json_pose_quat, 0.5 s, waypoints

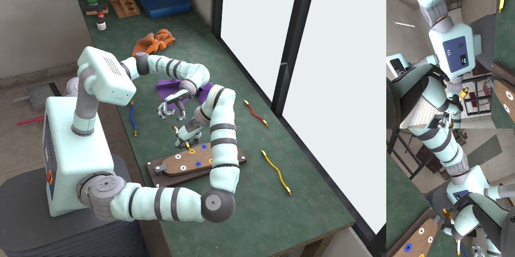R 403 -141 209, 0 17 -99, -100 1 0, 3, tips 16 28 90, 15 48 92, 5 38 53. L 408 13 171, -32 -82 -47, 93 -18 -31, 23, tips 13 -15 91, 13 -64 91, 5 -37 63. Base. Camera 149 -820 1084, 25 62 -74, 93 -38 0
{"right": {"position": [0.403, -0.141, 0.209], "rotation": [0.060, -0.701, 0.708, 0.061], "gripper": 0.003, "thumb": [0.016, 0.028, 0.090], "index": [0.015, 0.048, 0.092], "middle": [0.005, 0.038, 0.053]}, "left": {"position": [0.408, 0.013, 0.171], "rotation": [0.211, 0.611, 0.603, -0.467], "gripper": 0.023, "thumb": [0.013, -0.015, 0.091], "index": [0.013, -0.064, 0.091], "middle": [0.005, -0.037, 0.063]}, "base": [0.000, 0.000, 0.000]}

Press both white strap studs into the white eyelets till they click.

{"right": {"position": [0.403, -0.142, 0.209], "gripper": 0.000, "thumb": [0.017, 0.038, 0.085], "index": [0.018, 0.037, 0.085]}, "left": {"position": [0.399, -0.013, 0.155], "rotation": [0.211, 0.606, 0.594, -0.486], "gripper": 0.016, "thumb": [0.014, -0.020, 0.091], "index": [0.014, -0.058, 0.091]}}
